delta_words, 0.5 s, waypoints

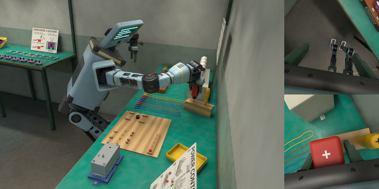R 396 578 1308, 24 90 35, 83 0 -56, 60. L -59 521 1827, 1 100 1, 29 0 -96, 110. Base. Camera 732, 2 43 90, 100 -4 0

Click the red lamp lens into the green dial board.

R up 98 near 1 tipaway 0 L right 0 B500500500
